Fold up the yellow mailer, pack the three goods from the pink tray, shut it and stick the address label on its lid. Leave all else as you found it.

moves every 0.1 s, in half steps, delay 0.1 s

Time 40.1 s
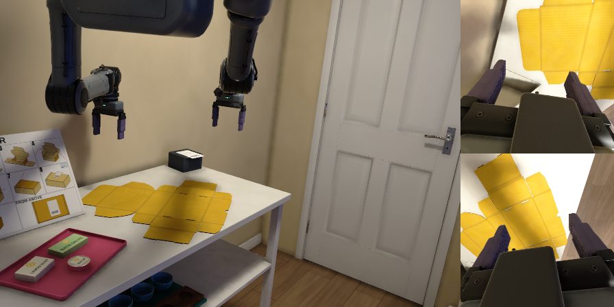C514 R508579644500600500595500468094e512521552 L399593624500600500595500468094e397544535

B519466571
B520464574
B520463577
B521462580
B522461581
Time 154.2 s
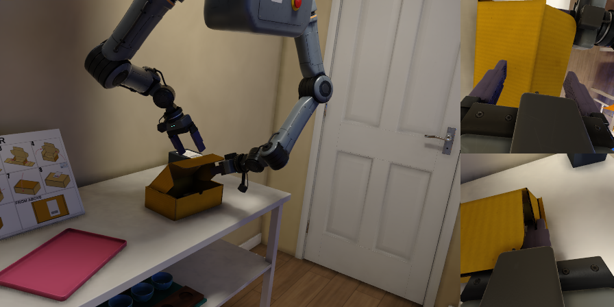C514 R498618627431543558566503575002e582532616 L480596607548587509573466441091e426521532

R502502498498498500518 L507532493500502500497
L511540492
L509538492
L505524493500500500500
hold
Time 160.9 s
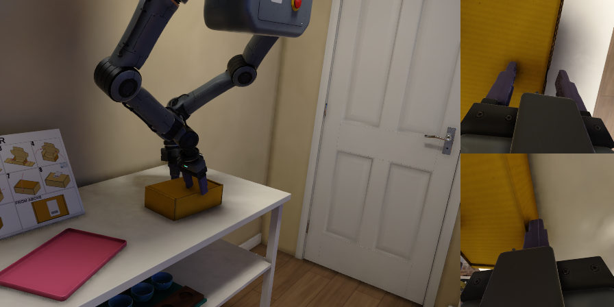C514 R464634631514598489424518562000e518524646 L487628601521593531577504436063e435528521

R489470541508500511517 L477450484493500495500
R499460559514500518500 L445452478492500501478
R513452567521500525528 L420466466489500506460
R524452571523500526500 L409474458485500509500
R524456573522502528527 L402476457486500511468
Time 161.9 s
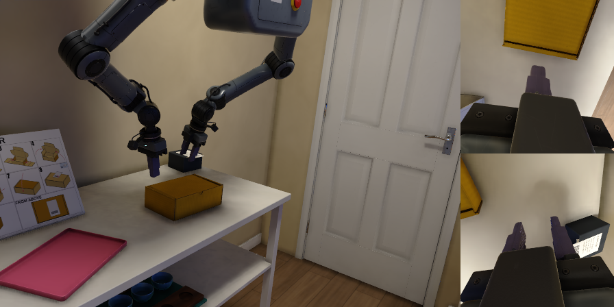C514 R471618668472593524429463560047e555516674 L451613585511598514577500437000e418514510

R534506605529502533506
R532504606529502533500
R532504604529502533506e518500497
R534504605531502535500e508512486
R531502600529502533500e500522478
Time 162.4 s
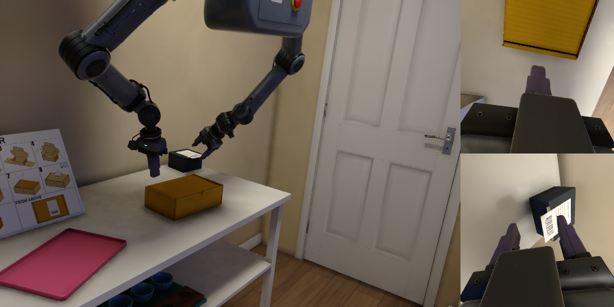C514 R480619697447571547447429547060e566511678 L451613585511598514577500437000e418514510

R522500563518500521500
hold
hold
hold
R488512514
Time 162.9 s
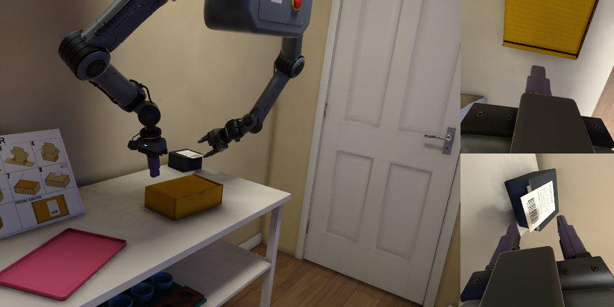C514 R484619708439558554457418538060e566514675 L451613585511598514577500437000e418514510

R474524525
R466526527
R472526524
R479522520
R484516513
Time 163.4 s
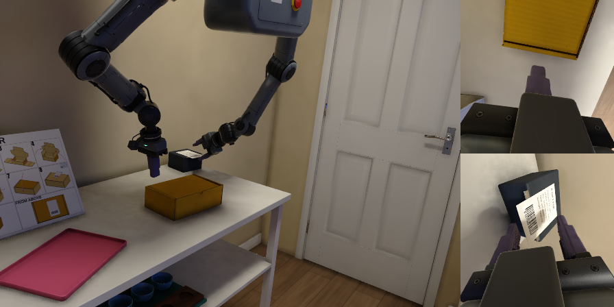C514 R477626714439558554457418538060e557519671 L451613585511598514577500437000e418514510

R493508505
hold
hold
R500500500500500500460
R500500500500500500460
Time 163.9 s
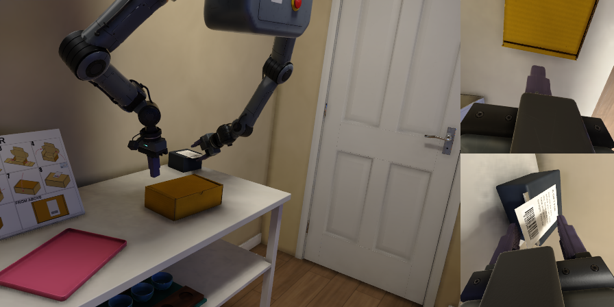C514 R476627715439558554457418538060e554521668 L451613585511598514577500437000e418514510

R500500500500500500460
R500500500500500500460
R500500500500500500460
hold
hold
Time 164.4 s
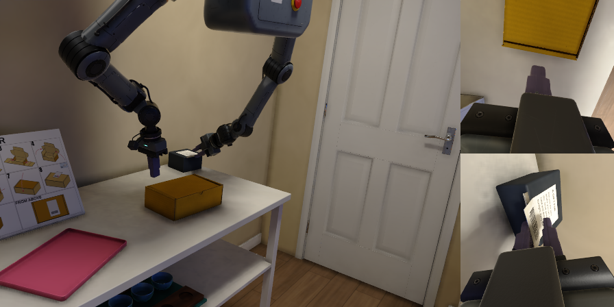C514 R476627715439558554457418538020e554521668 L451613585511598514577500437000e418514510

hold
hold
hold
R502492498
R505480495
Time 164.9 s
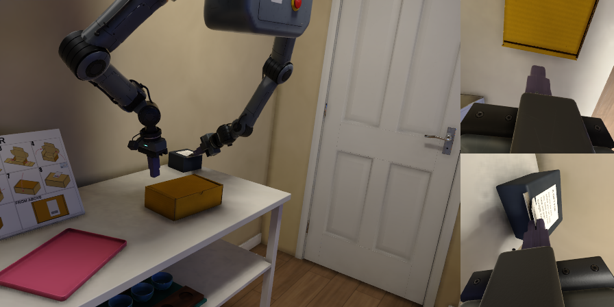C514 R476626715439558554457418538000e554520669 L451613585511598514577500437000e418514510

R510466490
R514454487
R515444485
R516440479
R513450461e535468522
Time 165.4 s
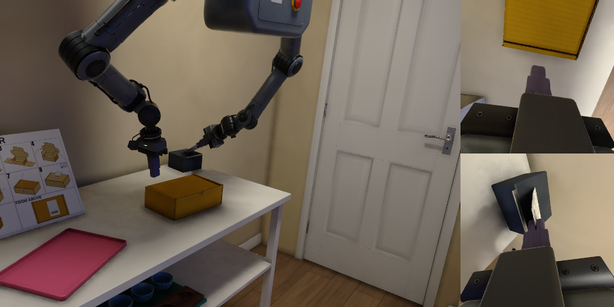C514 R479615711439558554457419539000e564513676 L451613585511598514577500437000e418514510

R507466438e520486508
R499482419
R499494411
R497500409502498500500
R495502407
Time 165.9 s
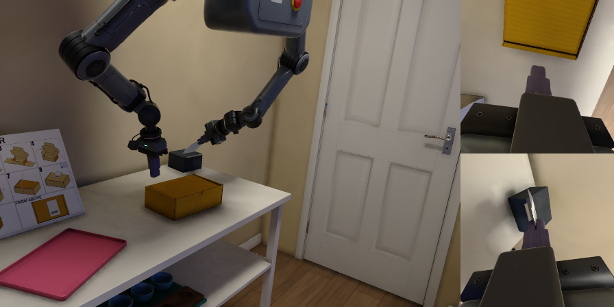C514 R481608692439558554456419538000e570511677 L451613585511598514577500437000e418514510

R497500407
R497498409500500502500e486530468
R497500409e481532465
R495500409
R495500409
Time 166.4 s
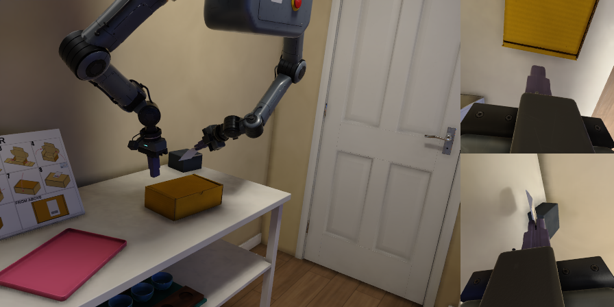C514 R480608666438558553456418538000e567519668 L451613585511598514577500437000e418514510

R497500409
R497500409500498500500
R495500409
R495498409e494534428
R497500407e514534410
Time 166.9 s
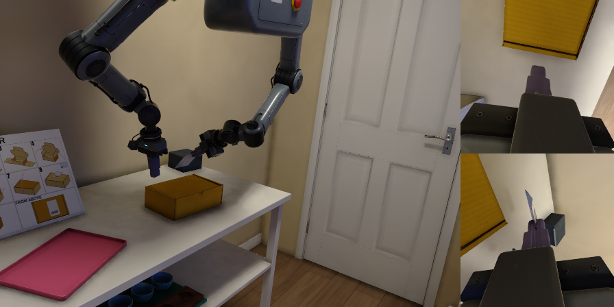C514 R479608640438558553456418537000e563529654 L451613585511598514577500437000e418514510

R499500407e524528400
R497498409e523522396
R495498411e523514394
R497500409e520508392
R499500431e513502416
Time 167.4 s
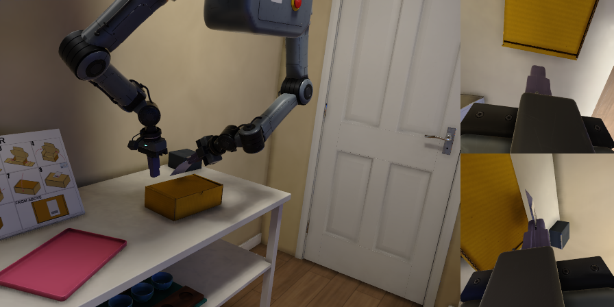C514 R478607615438558553456418537000e568536627 L451613585511598513577500437000e418514510

R500500467e507498462
L498500502
hold
hold
R502516500e504498489 L509506527492502501500
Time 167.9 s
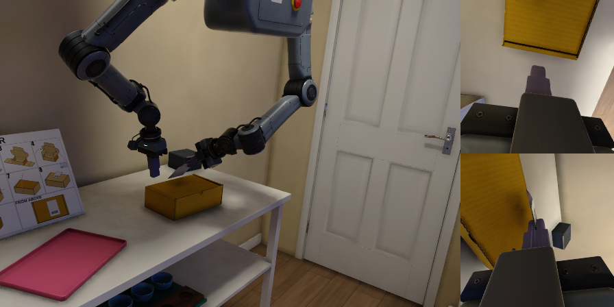C514 R478607608438558553456418537000e569536615 L451613585511598514577500437000e418514510

R506532501e506498477 L517512556484502503500
R510534500e502498479 L521512569480502504500
R509530494 L520512563480502504500
R508530490 L524512561484502503500
R510532490 L528516560486502503500
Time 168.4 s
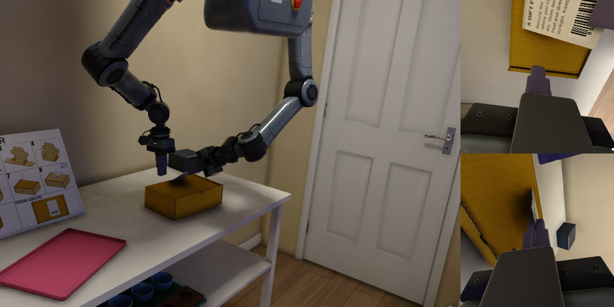C514 R479615607438557553456418537000e569536611 L456616599509600499576492436000e424520532

R513532492 L535520554
R511532492 L541520553496500501500
R509530492 L542522549
R507526495 L540524549
R504516497 L524530530
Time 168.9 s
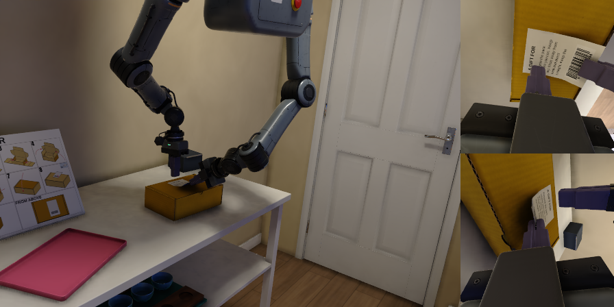C514 R482624605438557553456418537000e566536606 L466622614508599493576489436000e436522553

L508532509
L500528498
R500498500500500500513 L500518500
L498508500
hold
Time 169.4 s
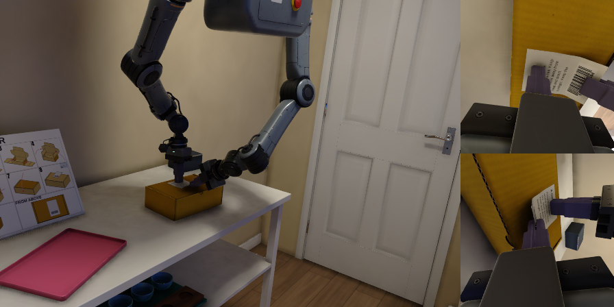C514 R482625605438557553456418537000e565536605 L468629617508599493576489436000e442522559

hold
hold
R500500500
hold
hold
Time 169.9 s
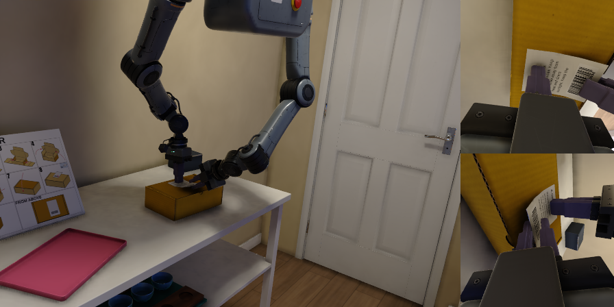C514 R482625605438557553456418537013e565536605 L468629617508599493576489436000e442522559

R512488490
R529474480498500500504
R546466485493504497500
R552462506489508496513 L500504498502500502500
R554464528481514495500 L503492495508500509500
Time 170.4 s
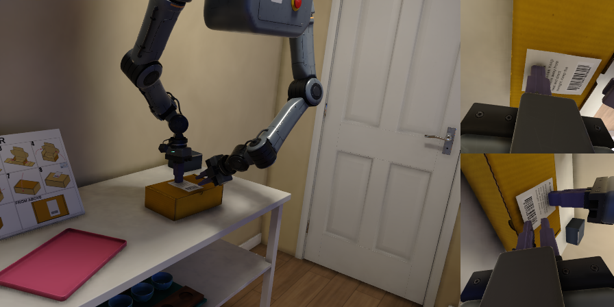C514 R491618603440561552456421543026e576534608 L468629617508600494576490435000e442522558

R556466546474518493509 L510482490511500514500
R555466555472518493500e566476571 L523482481508500511500
R555466557474518493508e560472570 L534492473
R555468555474520493500e557466565 L530508474502500502500
R554468551472520493509 L519518482
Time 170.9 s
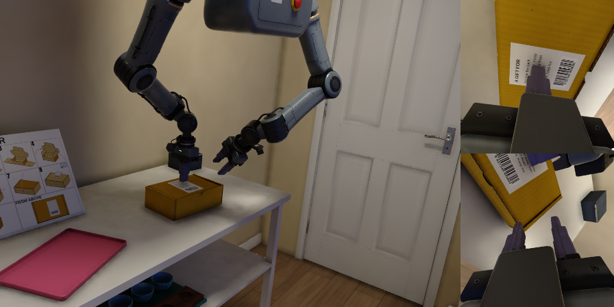C514 R505609616453576544460436566043e591528623 L474626612500600500576500435000e440525551

R555466553472518493500 L507520493
R555466555474518493508 L502516500
R555466555474520493500
R552468547474518493500
R532480531485510495500 L504490497
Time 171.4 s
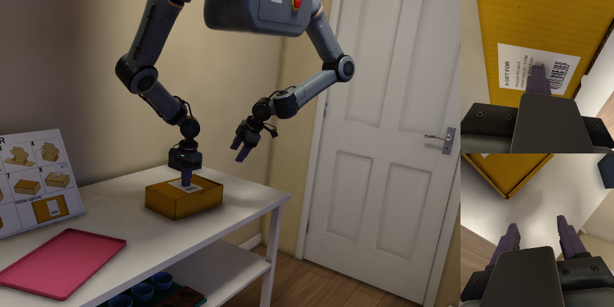C514 R521600630466589530471459586060e606514643 L475629611500600500576500435000e441526550

L511478492
L520480478
L531492472e501506486
L532506476e505504493
R500500500 L519516484
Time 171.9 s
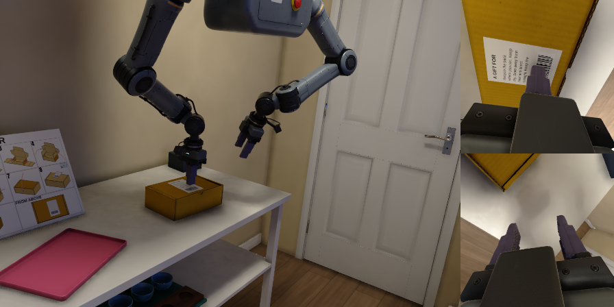C514 R523598632468591527472463589060e609508650 L481626606500600501576500435000e440526547

L508518490
L504512497
L500508500
L500508500
L500506500
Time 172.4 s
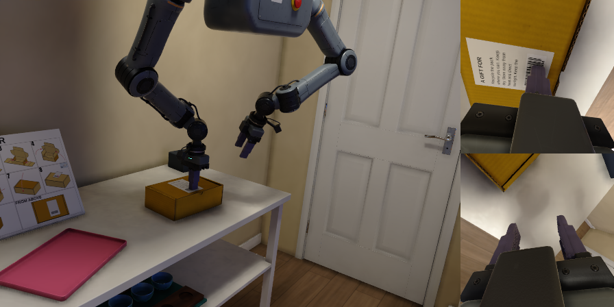C514 R523598632468591527472463589060e609508650 L483629604500600500576500435000e442527546

hold
hold
L497466496500498498525
L494430489502496498536
L478432468505492495500
L465452444508488490540
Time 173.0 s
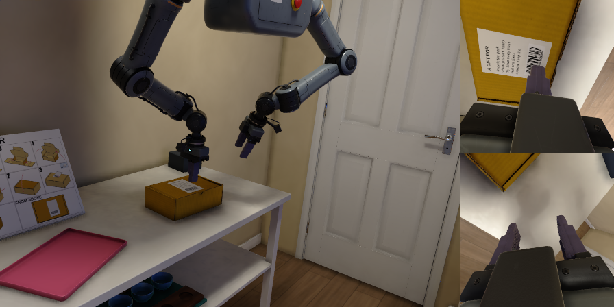C514 R523598633468591527472463589060e609508650 L482620603502600502578500437005e439527543

R500500498 L458468429510484486530
L455476425512482486521
L456478427512482486500
L455480425512482486506e453450391
L455480425512482486500
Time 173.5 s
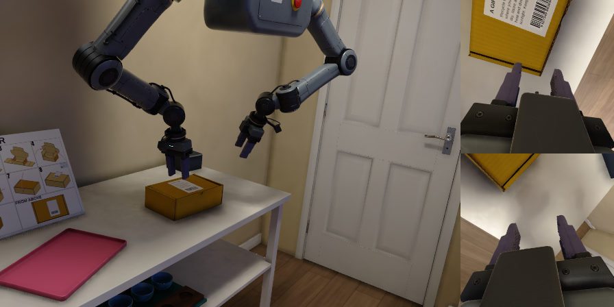C514 R523598632468591527472463589060e609508650 L470611583513598513586495450053e424520514

L455478425512482486507
L456478427512482486500
L459482432512484486500
L474488460509490492500
L492496487
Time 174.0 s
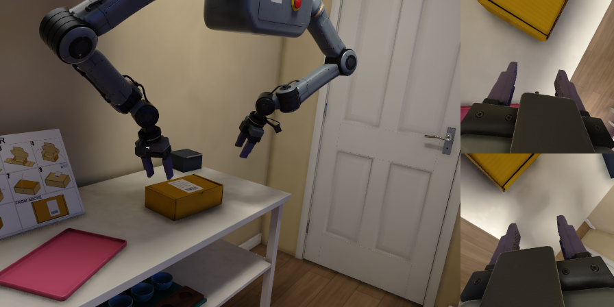C514 R523598632468591527472463589060e609508650 L458606563522594525592489463061e417503486

hold
hold
hold
hold
hold
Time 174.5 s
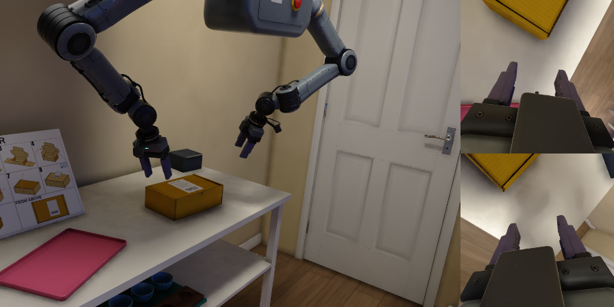C514 R523598632468591527472463589060e609508650 L458606563522594527592489464061e417501484

hold
hold
hold
hold
hold
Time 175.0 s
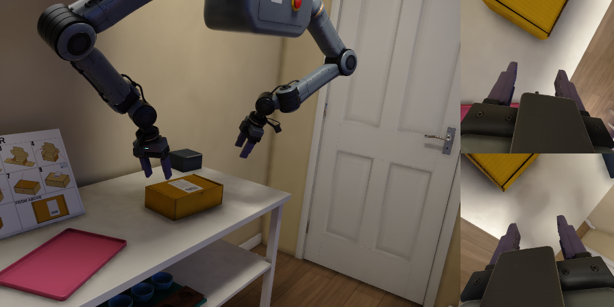C514 R523598632468591527472463589060e609508650 L458606563522594527592489464061e417501484

done
